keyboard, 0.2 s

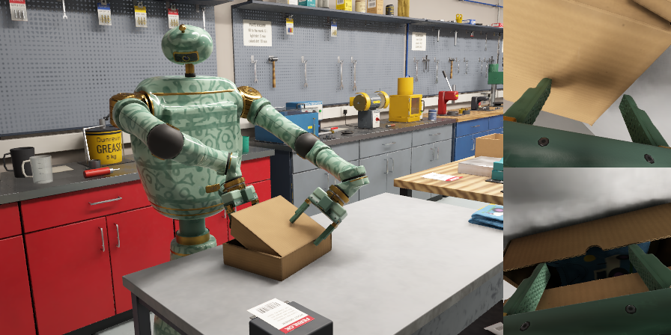R -20 444 1330, 31 92 -25, 63 0 78, 100. L 141 435 1253, -71 68 -16, 64 54 -55, 87. Base. Camera 525, -1 19 98, 100 4 0

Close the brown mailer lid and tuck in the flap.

R> a1 w1 i3 j3 x1 L> x1
